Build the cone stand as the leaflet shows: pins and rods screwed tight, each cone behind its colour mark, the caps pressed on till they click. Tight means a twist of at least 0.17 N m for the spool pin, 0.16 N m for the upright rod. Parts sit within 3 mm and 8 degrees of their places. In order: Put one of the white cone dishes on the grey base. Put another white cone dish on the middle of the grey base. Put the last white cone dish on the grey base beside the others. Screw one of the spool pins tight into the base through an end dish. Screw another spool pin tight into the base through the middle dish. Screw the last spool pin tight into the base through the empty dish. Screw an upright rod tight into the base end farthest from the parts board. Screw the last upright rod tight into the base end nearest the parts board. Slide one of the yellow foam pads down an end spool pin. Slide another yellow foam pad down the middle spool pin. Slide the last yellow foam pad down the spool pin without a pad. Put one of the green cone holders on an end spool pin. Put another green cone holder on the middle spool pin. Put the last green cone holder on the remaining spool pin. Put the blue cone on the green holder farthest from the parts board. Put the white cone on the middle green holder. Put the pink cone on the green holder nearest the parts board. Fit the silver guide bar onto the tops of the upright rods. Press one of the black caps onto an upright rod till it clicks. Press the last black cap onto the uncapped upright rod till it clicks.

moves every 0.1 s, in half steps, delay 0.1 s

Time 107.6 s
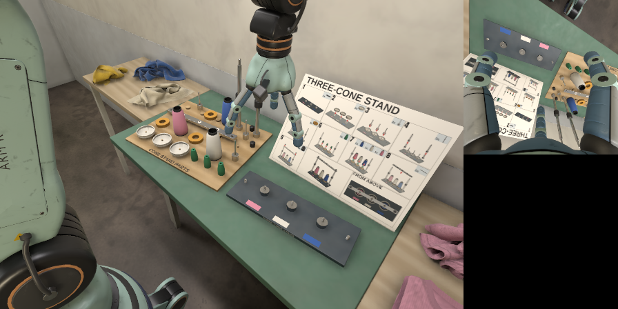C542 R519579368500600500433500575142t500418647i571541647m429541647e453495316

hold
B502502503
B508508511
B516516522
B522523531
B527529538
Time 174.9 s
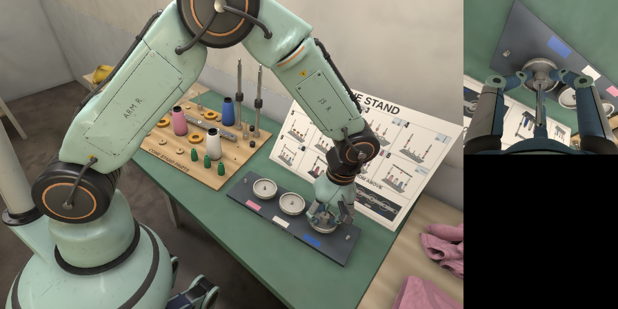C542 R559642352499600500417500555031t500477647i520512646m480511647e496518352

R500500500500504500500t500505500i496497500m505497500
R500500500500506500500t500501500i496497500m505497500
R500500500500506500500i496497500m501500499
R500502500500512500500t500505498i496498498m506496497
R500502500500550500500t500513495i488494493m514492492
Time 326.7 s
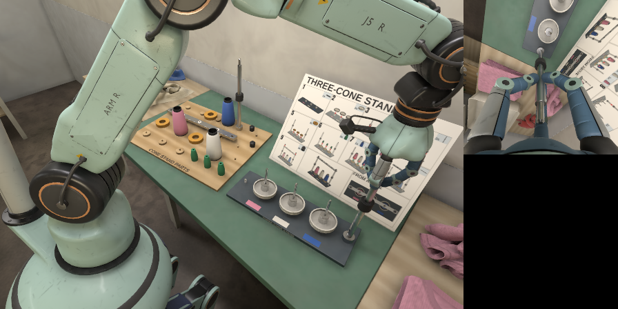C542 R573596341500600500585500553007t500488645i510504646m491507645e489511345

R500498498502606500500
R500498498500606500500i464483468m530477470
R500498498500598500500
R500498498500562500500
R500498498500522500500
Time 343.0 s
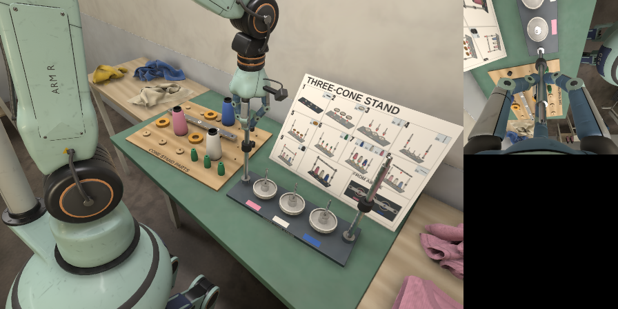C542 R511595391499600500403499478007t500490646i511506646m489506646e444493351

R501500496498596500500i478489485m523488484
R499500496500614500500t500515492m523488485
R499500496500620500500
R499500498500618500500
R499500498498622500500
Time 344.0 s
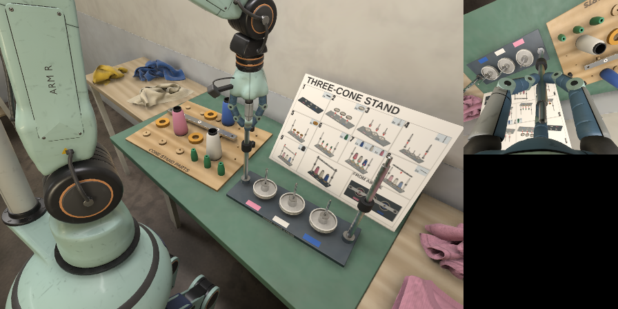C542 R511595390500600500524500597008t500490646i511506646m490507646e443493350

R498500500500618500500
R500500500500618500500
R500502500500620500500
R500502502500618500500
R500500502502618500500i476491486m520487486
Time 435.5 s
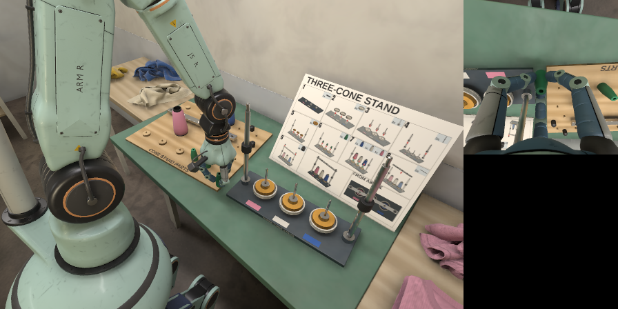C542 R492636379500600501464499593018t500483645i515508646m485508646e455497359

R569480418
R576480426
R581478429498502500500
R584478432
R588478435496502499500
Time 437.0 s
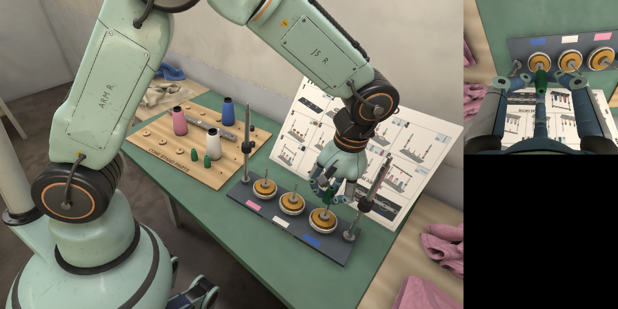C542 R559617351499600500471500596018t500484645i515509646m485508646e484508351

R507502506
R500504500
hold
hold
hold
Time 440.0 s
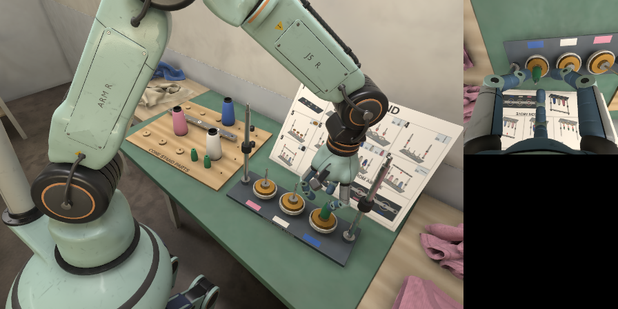C542 R549618348500600499470501595038t500473647i523514647m476514647e476503350

R398506506500496502500
R401506525500496502500
R402504538500496502500
R406502547501494502500
R409502552
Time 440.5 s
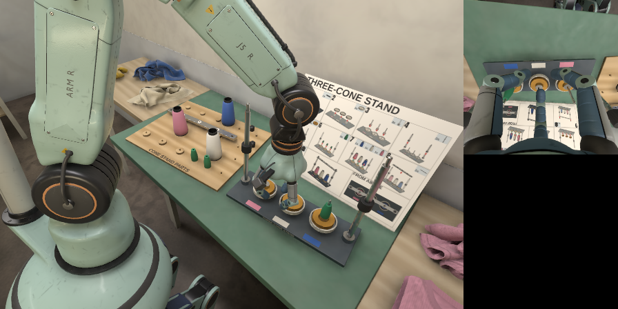C542 R525619352500600499466501594038t500473647i523514647m476514647e460497351

R412502557501496502500
R414500559500496502500
R417500562500496500500
R420500567502496500500
R423500572501496502500
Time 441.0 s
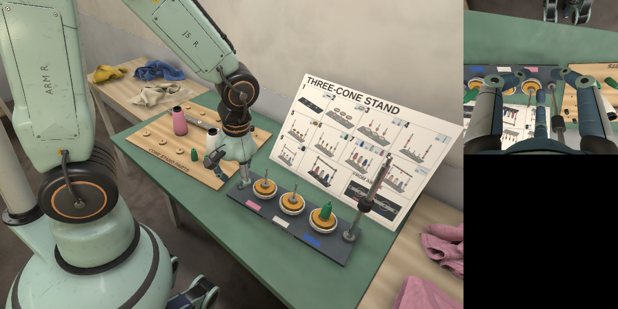C542 R501619367501600498462502593038t500473647i523514647m476514647e443493350

R428498577501496502500
R435500583501494502500
R441500589
R449500593503496503500
R454502596503496503500
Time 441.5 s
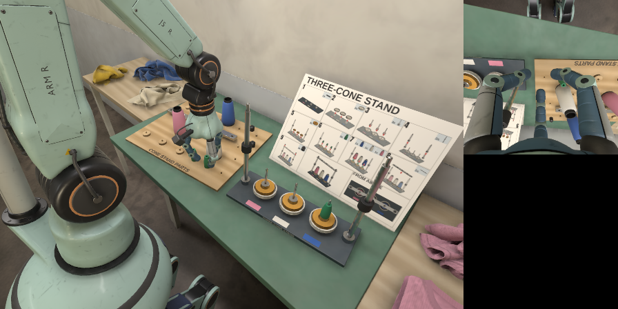C542 R480619391501600498458502591038t500473647i523514647m476514647e441493348

R456508594501496502500
R459516593
R466534582502498500500
R471552569504498501500
R481558543
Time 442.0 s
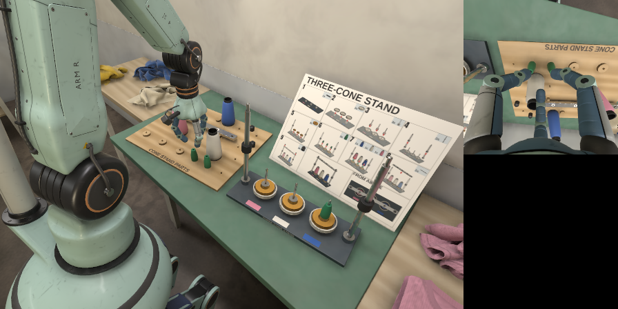C542 R470625414500600499455501589038t500473647i523514647m476514647e448497363

R493550521
R498532508
hold
R500504500500498500500
R502504500
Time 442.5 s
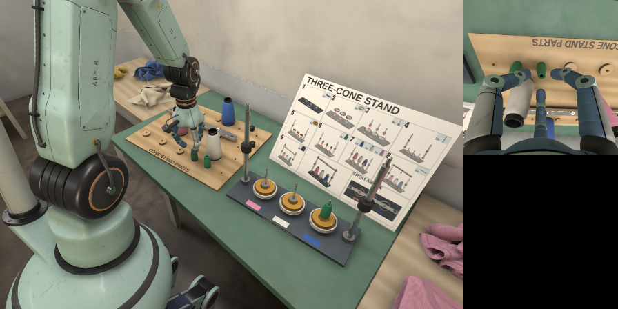C542 R468634418500600500455500589038t500473647i523514647m476514647e450500370

hold
hold
hold
R499524504
R499548506
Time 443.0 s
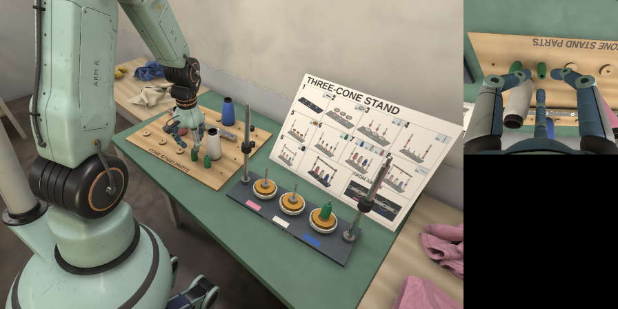C542 R468635418500600500454500589038t500473647i523514647m476514647e451501372

R499554504
R500544500
R500524498
hold
R500500500
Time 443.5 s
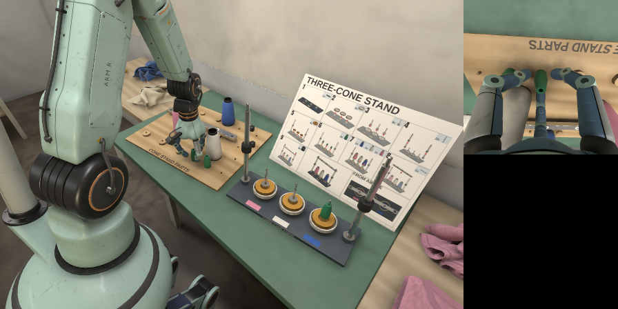C542 R468645419500600500454500589038t500473647i523514647m476514647e454506380

hold
Rt500505500i496497500m504498500
hold
Rt500505500i495497500m504497500
Rt500505500i495497500m504497500
Rt500505500i495497500m504497500
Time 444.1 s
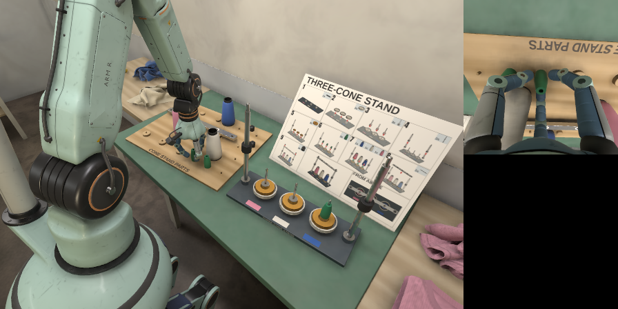C542 R468645419500600500454500589029t500478647i519511647m480512647e454505380

Rt500505500i495497500m505498500
Rt500505500i495497500m505498500
Rt500502499i496498498m503499499
Rt500507496i490494494m509495495
Rt500511494i485491490m515491491
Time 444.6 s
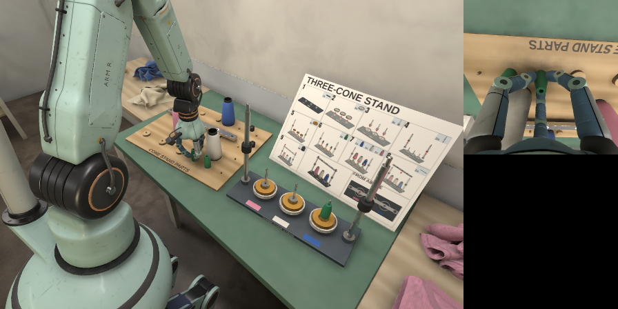C542 R468645419500600500454500589020t500483647i515509648m483510647e454505380

Rt500513493i483490490m517490490
Ri484491491m516491491
Rt500512494
hold
hold
R500478500
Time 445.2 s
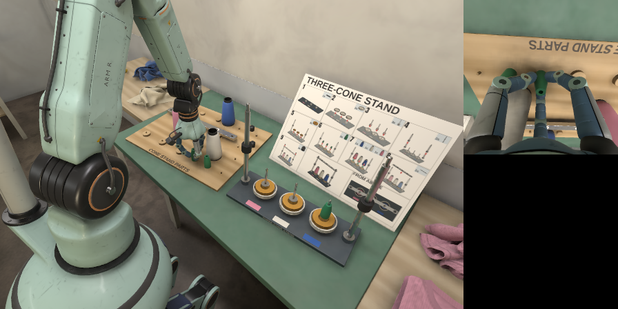C542 R468645419500600500454500589018t500484646i514508646m484509646e454505380

R500454498
R502428490
R509412480
R519414457500502500500
R527430439
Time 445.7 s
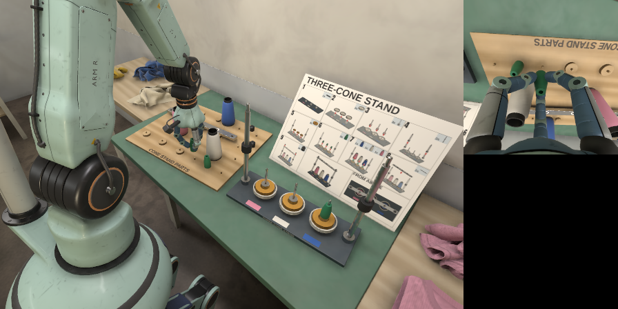C542 R469628416500600500454500589018t500484646i514508646m484509646e448497362

R535452422
R542476413498502501500
R545492410498504500500
R547500407
R553502410498502500500
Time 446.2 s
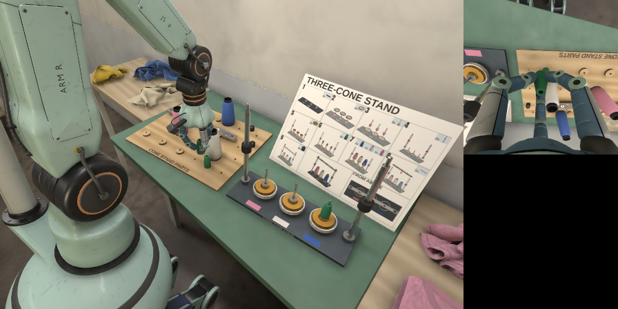C542 R478619396499600501456499590018t500484646i514508646m484509646e441493349

R560502414498504500500
R567502420
R572500425
R579498429499502498500
R585498436499504498500
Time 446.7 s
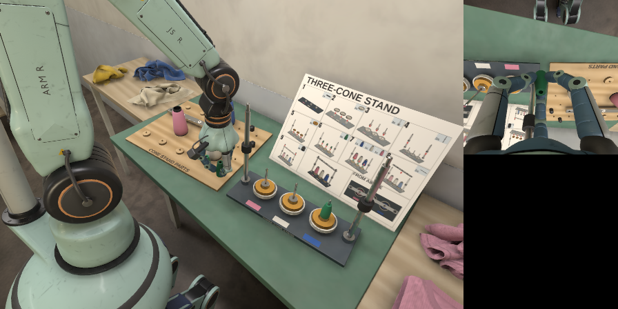C542 R495619373499600501458499591018t500484646i514508646m484509646e441493349

R591496446i484492492m516490491
R595494455496504499500
R600492471
R604490488499502498500
R600490510499502498500
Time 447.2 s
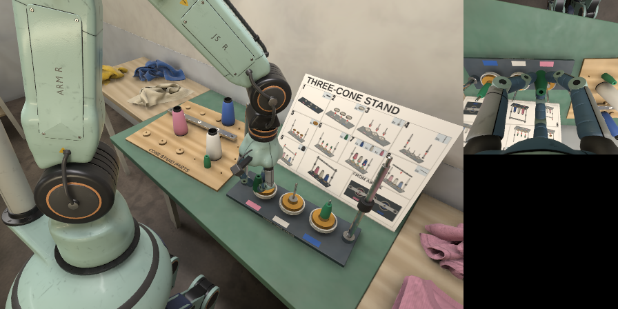C542 R519618360499600500461499592018t500484646i514508647m484509646e456496352

R592490527499504498500
R571498528
R551506521t500510495i487493492m514492492
R526508511t500508496i488494493m512492493
Rt500508497i489494494m511493494
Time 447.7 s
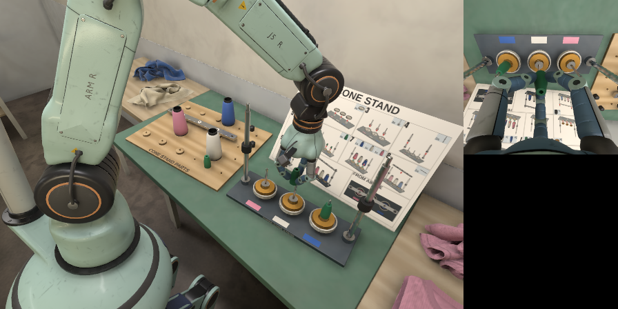C542 R541617365499600499462500593018t500484646i514508646m484509646e472503355

R500502502
hold
R500502500
hold
hold
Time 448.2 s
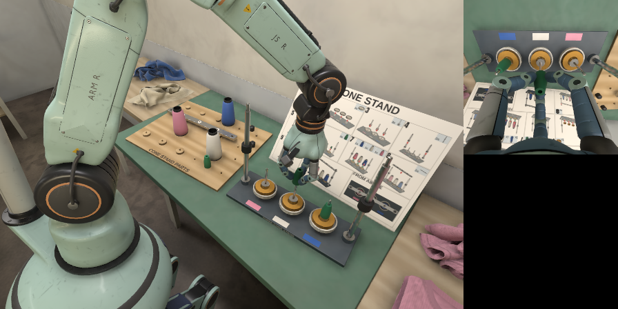C542 R541618365500600500462500593018t500483647i514508646m483508646e472503355

hold
R500506500
R500512498500500498500
R502518499
R500526500
R500540500t500509496i490494495m512494494
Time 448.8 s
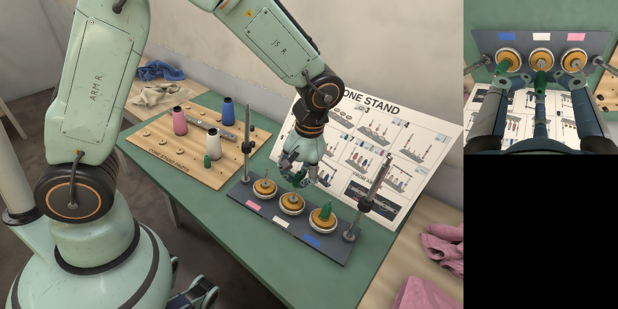C542 R542620365501600500462500593018t500483647i514508646m483508646e473503355

R500550500
R500550500
R500544500
R500530498
R500518498
